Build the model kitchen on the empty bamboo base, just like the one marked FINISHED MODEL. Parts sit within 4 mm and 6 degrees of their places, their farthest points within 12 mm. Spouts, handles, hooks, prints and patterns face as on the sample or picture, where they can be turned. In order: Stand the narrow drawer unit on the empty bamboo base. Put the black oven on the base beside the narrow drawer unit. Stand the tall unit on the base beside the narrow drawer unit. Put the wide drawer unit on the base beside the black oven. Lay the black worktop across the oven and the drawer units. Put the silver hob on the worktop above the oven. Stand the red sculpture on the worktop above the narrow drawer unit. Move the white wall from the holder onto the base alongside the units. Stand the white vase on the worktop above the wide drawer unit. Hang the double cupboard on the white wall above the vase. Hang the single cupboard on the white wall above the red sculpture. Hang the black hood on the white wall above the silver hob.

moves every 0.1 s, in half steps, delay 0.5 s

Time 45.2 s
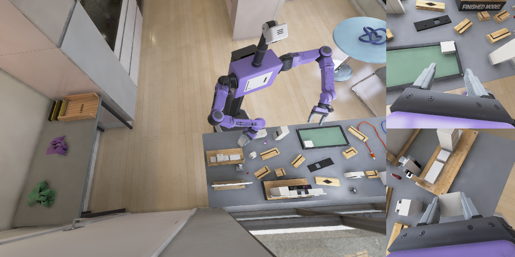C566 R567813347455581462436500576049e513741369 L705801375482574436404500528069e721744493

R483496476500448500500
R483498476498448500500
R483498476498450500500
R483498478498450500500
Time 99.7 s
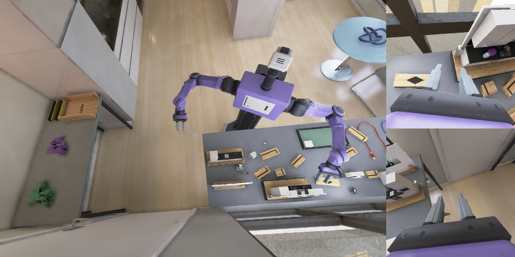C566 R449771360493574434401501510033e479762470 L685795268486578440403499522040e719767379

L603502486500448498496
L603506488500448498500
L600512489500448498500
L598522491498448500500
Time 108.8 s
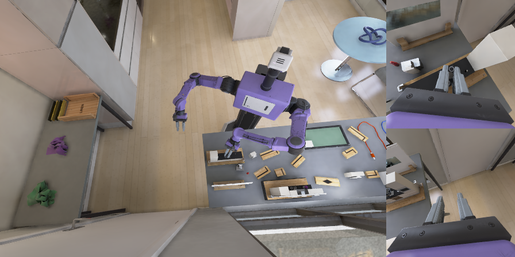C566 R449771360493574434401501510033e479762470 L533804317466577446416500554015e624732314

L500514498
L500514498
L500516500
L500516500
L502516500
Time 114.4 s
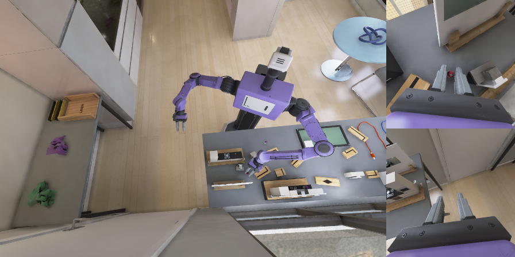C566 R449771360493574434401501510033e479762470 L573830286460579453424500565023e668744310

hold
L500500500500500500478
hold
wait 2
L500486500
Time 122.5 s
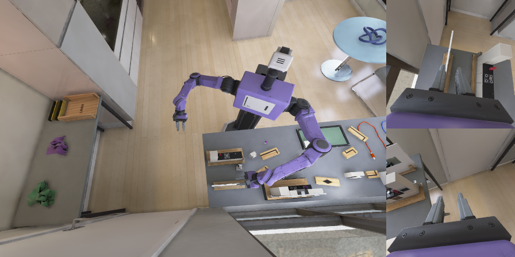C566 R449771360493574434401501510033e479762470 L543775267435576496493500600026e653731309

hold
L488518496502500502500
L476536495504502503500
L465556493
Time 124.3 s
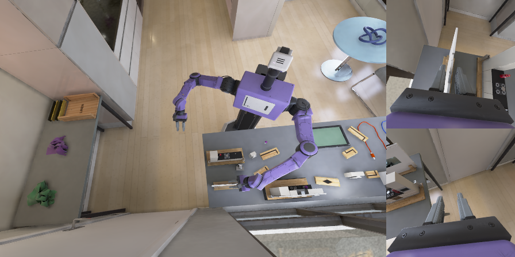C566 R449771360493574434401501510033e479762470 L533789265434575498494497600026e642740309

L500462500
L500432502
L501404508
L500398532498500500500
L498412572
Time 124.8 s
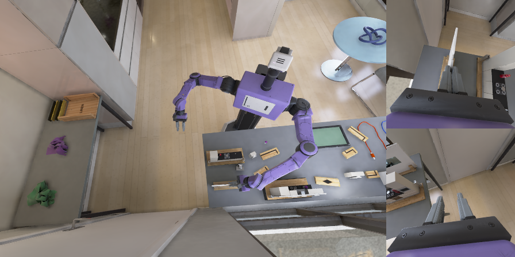C566 R449771360493574434401501510033e479762470 L533789265434575498494497600006e641740309

L496436608498500500500
L494456632
L493466642498500500500
L492472646
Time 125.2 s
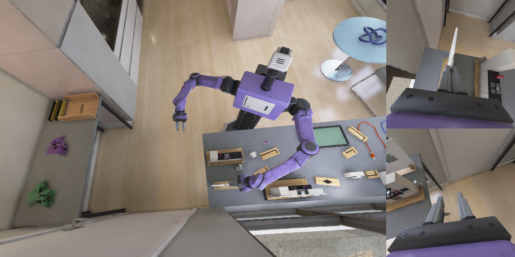C566 R449771360493575434401501510033e479762470 L533781265434575498494497600006e642736309

L493480640498502500500
L495492628
L497508598
L498522560
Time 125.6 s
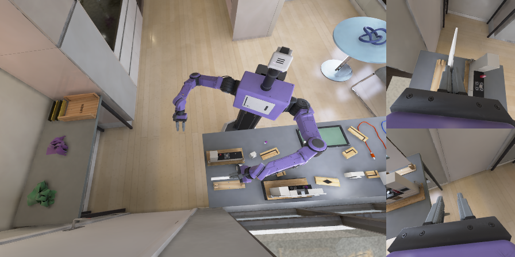C566 R449771360494574434401501510033e479762470 L532769279434575497493499600006e647728310

L500524528500500500500
L501520508
L502512502
hold
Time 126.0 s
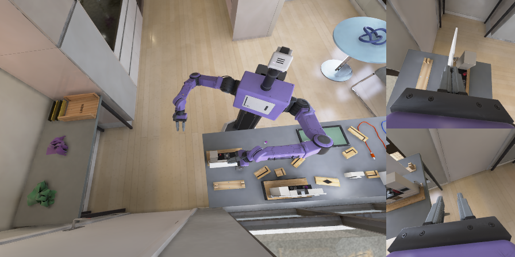C566 R449771360494574434401501510033e479762470 L531766301434575496493500600006e651721312

hold
L500500500
hold
hold
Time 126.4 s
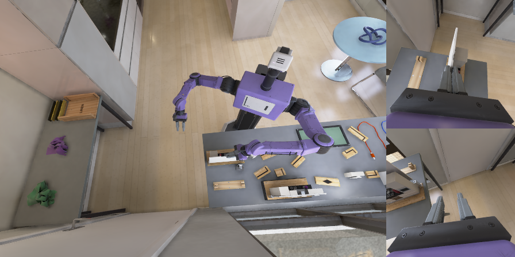C566 R449771360493574434401501510033e479762470 L531769309434575496494500600006e651720312

L500500502
L501502506
L501504510
L500506512
L498508512
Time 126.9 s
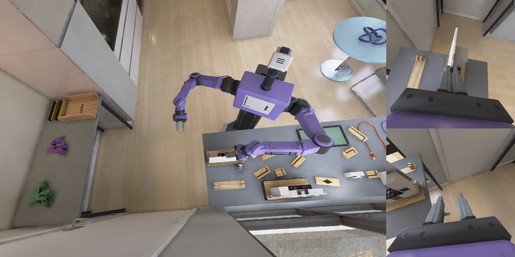C566 R449771360493574434401501510033e479762470 L531770309434575496494500600006e650721312

L499510508
L499512506
L502514502
L502514500
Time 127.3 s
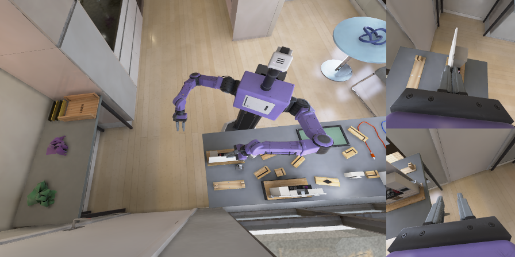C566 R449771360493574434401501510033e479762470 L531770310434575496494500600006e650721312

L502514500
L500514500
L500514500
L500514500
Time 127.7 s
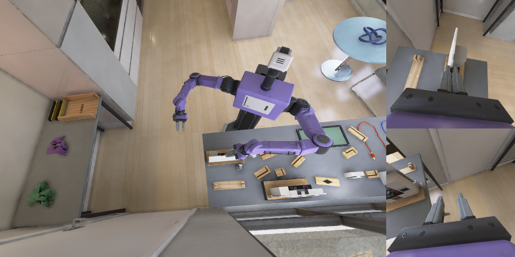C566 R449771360493574434401501510033e479762470 L530772311434575496494500600006e650721312

L502518500
L500522500
L500522500
L500522500
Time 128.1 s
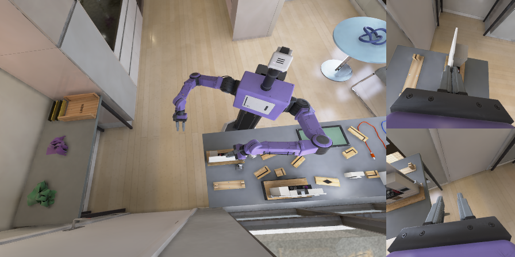C566 R449771360493574434401501510033e479762470 L530775311434575496494500600006e650722311

L500520500
L500520500
L500520500
L500520500
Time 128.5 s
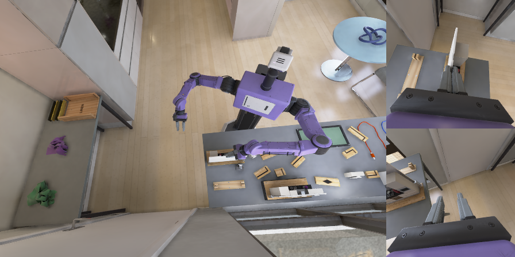C566 R449771360493574434401501510033e479762470 L530777311434575496494500600006e650723311

L500520500
L500520500
L500522500
L500522500
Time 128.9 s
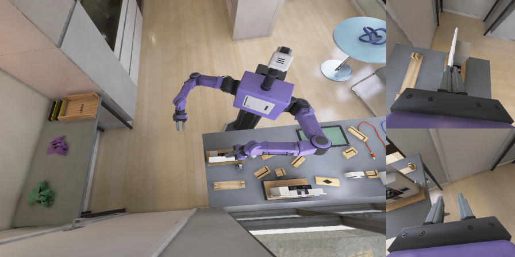C566 R449771360493574434401501510033e479762470 L530779311434575495494500600006e649724311

L500522500
L500520500
L500520500
L500520500
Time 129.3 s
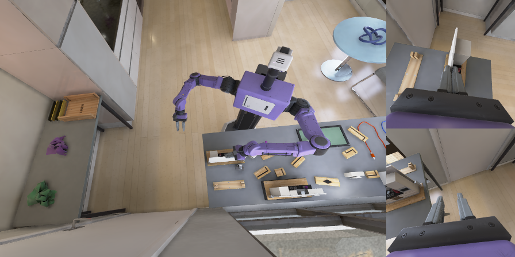C566 R449771360493574434401501510033e479762470 L530781311434575496494500600006e649724311

L500522500
L500522500
L500522500
L500520500
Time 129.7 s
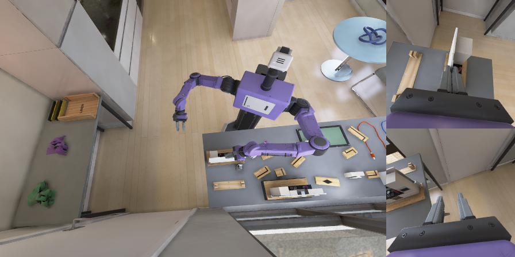C566 R449771360493574434401501510033e479762470 L530784311434575496494500600006e649726310

L500520500
L500520500
L500524500
L500500498
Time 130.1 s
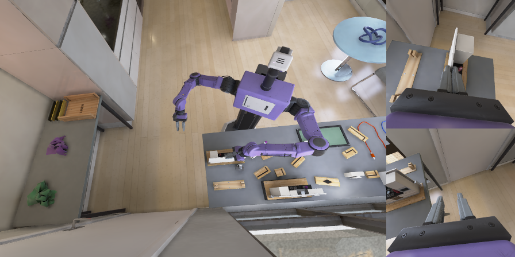C566 R449771360493574434401501510033e479762470 L530787311434575496494500600006e649727310

L500500498
hold
hold
L500500500500500500500
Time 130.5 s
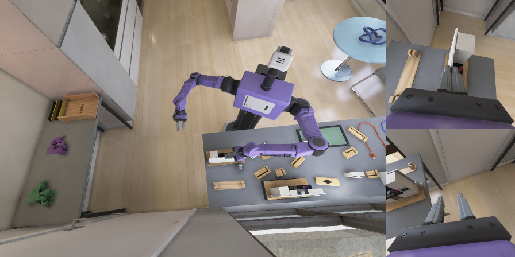C566 R449771360493574433401500510033e479762470 L530788311434575495494501600006e648727310

hold
L500500502500500500510
hold
hold
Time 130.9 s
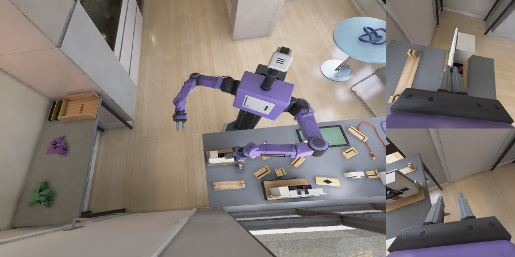C566 R449771360493575434401501510033e479762470 L530788311434575496494500600006e649727310

hold
L506488501
L516468500
L531442498
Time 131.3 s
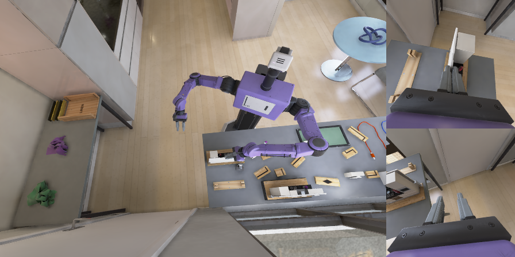C566 R449771360493574434401501510033e479762470 L530788311434575496494500600016e649727310

L547422498500498500500
L572426489500490500507
L598452477500480500500
L622482466500470500512
L635506458500464500500
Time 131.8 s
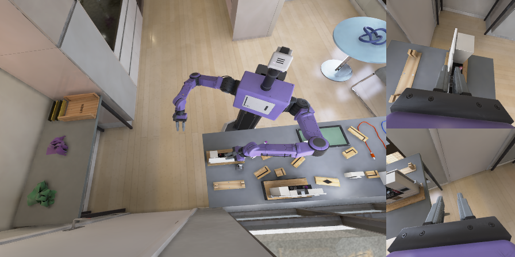C566 R449771360493574434401501510033e479762470 L531786311434575496494500600016e649727310

L639516454500462500518
L642520452502460498500
L642522452500460498505
L642524452500460498500
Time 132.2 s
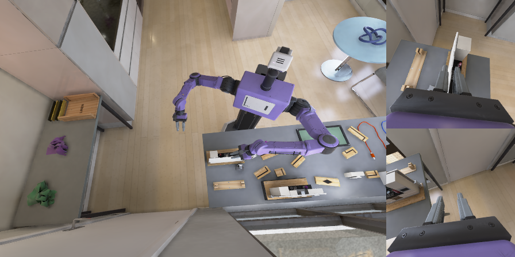C566 R449771360494574434401501510033e479762470 L541775310434575493489500599016e660722312

L642524452500460500506
L644524453500458500500
L644522453500458500505
L643522455500458498500
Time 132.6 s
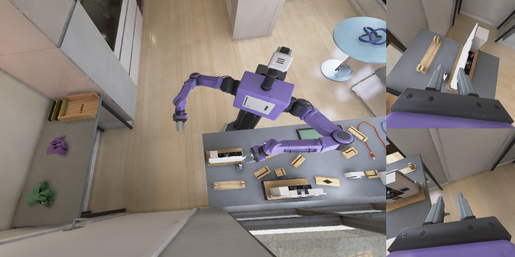C566 R449771360494574434401501510033e479762470 L562776303436574480470500595034e680723318

L643524455500460498506
L645524455502460498500
L646524453500460498505
L648524453500458498500
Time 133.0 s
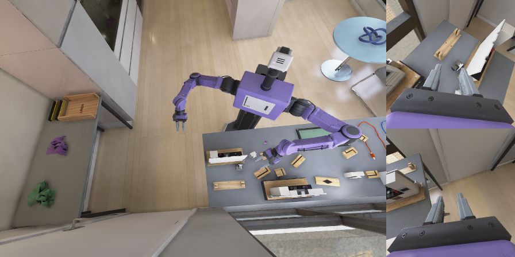C566 R449771360494574434401501510033e479762470 L585780295442574466450500586045e699731328

L648524453500458498506e535560600
L647524455500458498500
L647524455500458498505
L650524453500458498500
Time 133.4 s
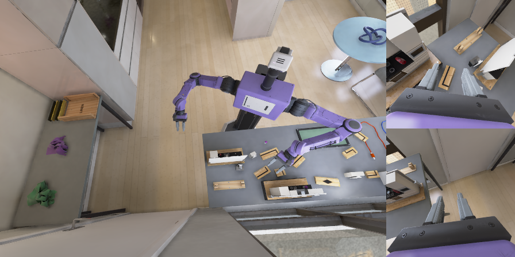C566 R449771360494574434401501510033e479762470 L607783288451574455432500573056e713743344

L649524455500458500506
L651524456500458500500
L649522457500460500506
L649522455500460498500
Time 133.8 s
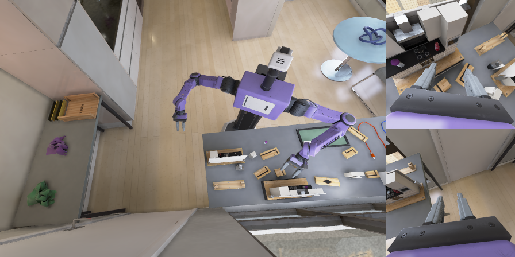C566 R449771360494574434401501510033e479762470 L630786281462574445418500557067e719754360

L647522457500460498505
L647522457500458498500
L639528460500460500504
L626536464500464500500
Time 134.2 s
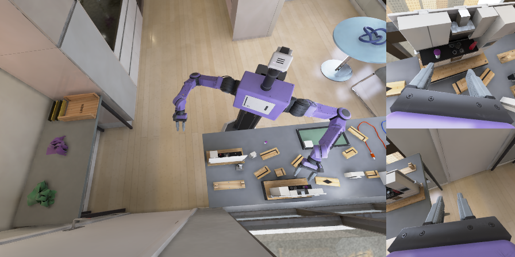C566 R449771360494574434401501510033e479762470 L654790274475574438407499537078e720760372

L598542473500472500500
L569538481500482498500
L542528489498488498500
L521518495
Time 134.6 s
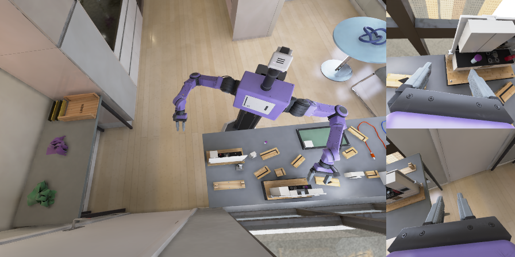C566 R449771360493574434401501510033e479762470 L677793267489575434401500516089e720762377

L510510497
L504504499500498500500
hold
L500500500
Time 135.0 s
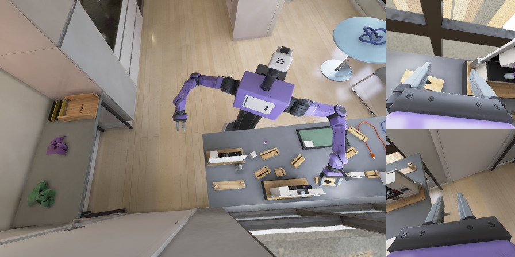C566 R449771360493574434401501510033e479762470 L694799262500575434400499499093e720764378

hold
hold
B496500500
B484500500
